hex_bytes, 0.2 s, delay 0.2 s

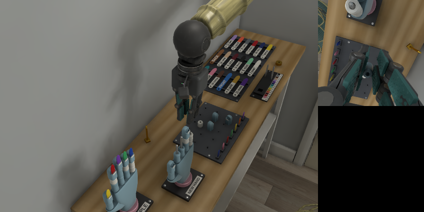R 61 630 667, -1 100 -2, -84 0 54, 17. Camera 791, -2 67 74, 100 3 0

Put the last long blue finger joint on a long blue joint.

9787826858008007FFFFB
